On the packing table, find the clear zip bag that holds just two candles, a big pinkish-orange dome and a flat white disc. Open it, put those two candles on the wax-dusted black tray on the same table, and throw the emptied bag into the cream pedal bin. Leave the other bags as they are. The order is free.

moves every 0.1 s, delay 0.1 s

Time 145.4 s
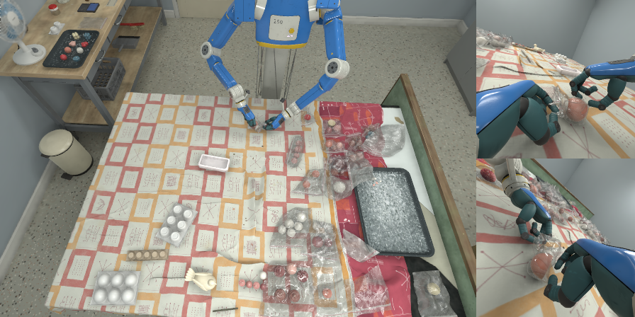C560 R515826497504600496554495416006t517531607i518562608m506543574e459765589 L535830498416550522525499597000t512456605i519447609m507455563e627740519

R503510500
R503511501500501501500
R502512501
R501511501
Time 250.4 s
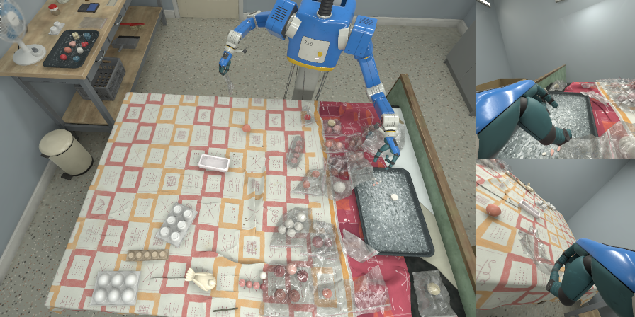C560 R476796574490598486441483421000t518539605i519551609m507545563e530768674 L673793407456575450453528584033t515486624i516420625m506456574e701792528

L453488530500515487500
L454487530500514487500
L453488531500514486500
L454488530500514486500
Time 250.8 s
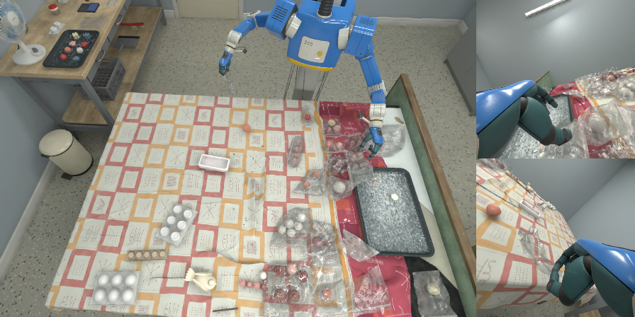C560 R476796574490598486441483421000t518539605i519551609m507545563e530768674 L654788421463583458477536590033t515486624i516420625m506456574e705791530

L454488530500515487500
L454487530500515487500
L455487530500514487500e498490481
L454488531501513486500
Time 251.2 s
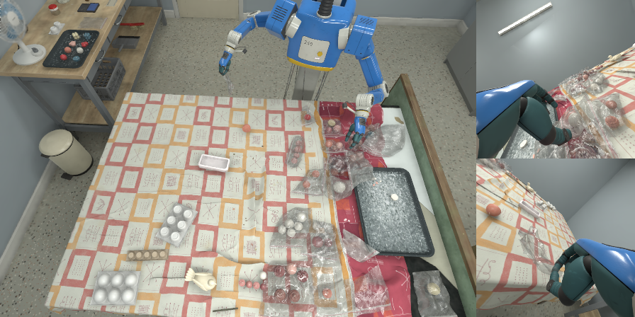C560 R476796574490598486441483421000t518539605i519551609m507545563e530768674 L636784434472589464503539592033t515486624i516420625m506456574e704789527

L454489531500513486500
L454490530499514487500
L455493529498514487500
L455497529497514488500
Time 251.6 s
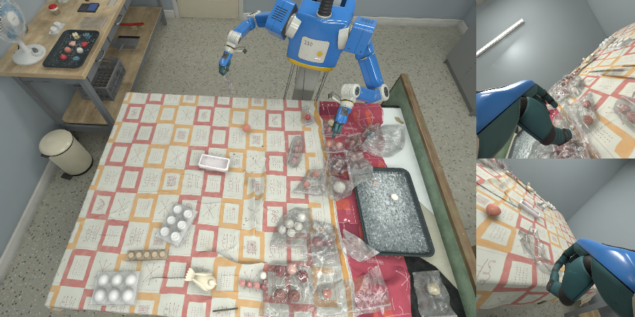C560 R476796574490598486441483421000t518539605i519551609m507545563e530768674 L617781447484593466528537588033t515486624i516420625m506456574e700786517

L455501528495513489500
L454505528493514489500
L454508527492514489500e475499487
L456510526492513490500e475499489
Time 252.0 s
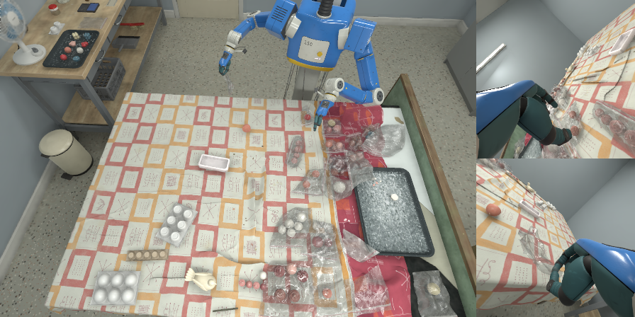C560 R476796574490598486441483421000t518539605i519551609m507545563e530768674 L596783460494591459554538575033t515486624i516420625m506456574e686785509

L456510526492513490500
L455510526492514490500
L455510526492514490500
L456510526492514490500
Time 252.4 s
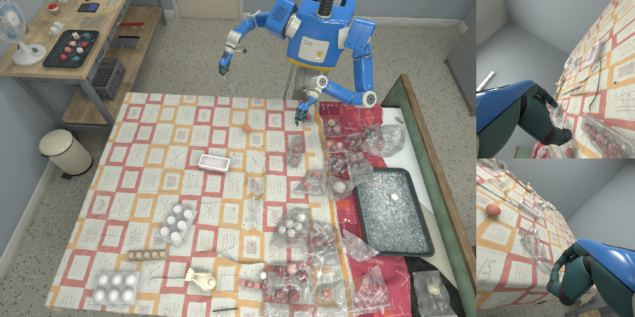C560 R476796574490598486441483421000t518539605i519551609m507545563e530768674 L577787471498586449573537558033t515486624i516420625m506456574e673785505

L457510526492514490500
L456509527491514490500e465495493
L456509526491514490500e464493494
L456510526492514490500e463493496
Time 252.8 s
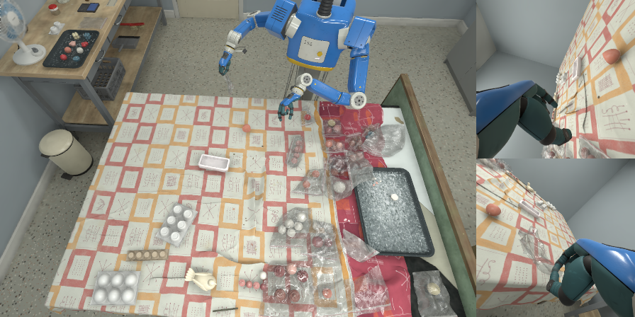C560 R476796574490598486441483421000t518539605i519551609m507545563e530768674 L560791481499579439586532540033t515486624i516420625m506456574e662784503

L456510527492514490500e462493498
L457510526492513491500e462492500
L457510526492513491500e461486499
L458510525492513490500e461484500
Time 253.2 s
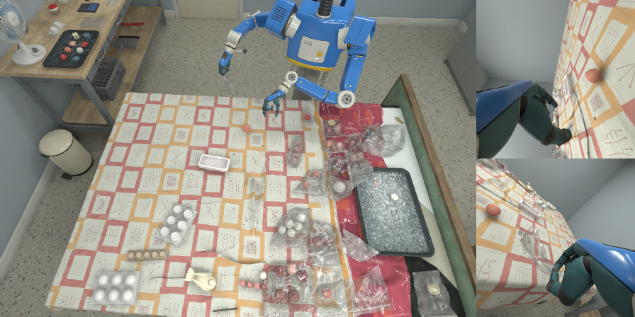C560 R476796574490598486441483421000t518539605i519551609m507545563e530768674 L541796492497571430596522519033t515486624i516420625m506456574e646781503

L459511524492514490500e462486504
L463514521493512491500e467490508
L469517518494511493500e472493510
L475521513495509494500e478497510
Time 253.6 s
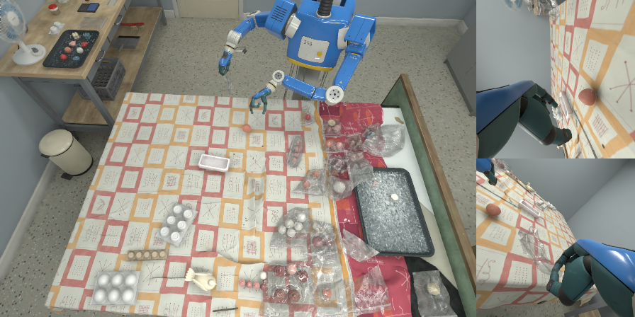C560 R476796574490598486441483421000t518539605i519551609m507545563e530768674 L523803502493562422600508498033t515486624i516420625m506456574e627775506

L479525510496508495500e482500511
L481526507497506496500e484501512
L483526507497506496500e483497510
L490518505e488495506
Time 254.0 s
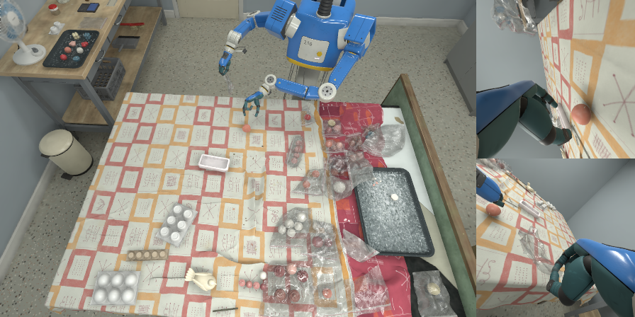C560 R476796574490598486441483421000t518539605i519551609m507545563e530768674 L514814505490558419599501488033t515486624i516420625m506456574e620774511

L497506502499502499500
hold
hold
hold
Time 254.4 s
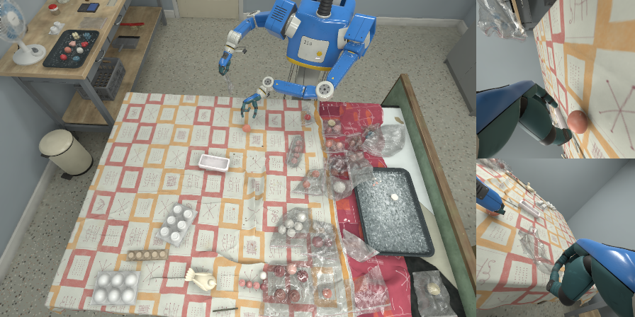C560 R476796574490598486441483421000t518539605i519551609m507545563e530768674 L513816506489557419599500486033t515486624i516420625m506456574e619773511

hold
hold
L503499500
hold
hold
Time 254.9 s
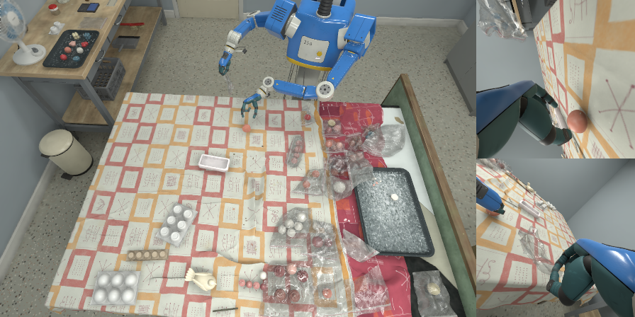C560 R476796574490598486441483421000t518539605i519551609m507545563e530768674 L513816506489558419599500486033t515486624i516420625m506456574e619773511

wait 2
Lt500503501i500496501m500500505
Lt500511502i502488502m499495523
Lt500519500i504482500m498472543
Lt500521498i505483498m498449542
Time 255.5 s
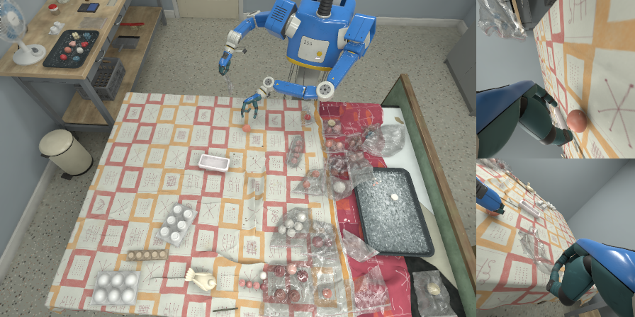C560 R476796574490598486441483421000t518539605i519551609m507545563e530768674 L513816506489558419599500486041t515491625i516414627m506456583e619773511

Li504487498m499450525
Lm500465507
Lm500483500
hold
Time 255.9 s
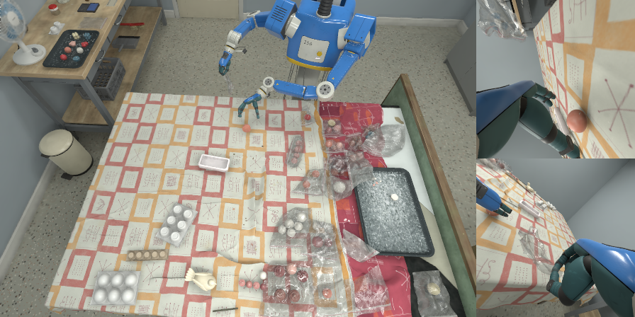C560 R476796574490598486441483421000t518539605i519551609m507545563e530768674 L513816506489558419599500486096t515512623i521395625m504399626e619773511

hold
hold
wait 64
L501503496500501501500t500496501i500502500m500503500
L500508492500502501500t500484501i500512500m500513500
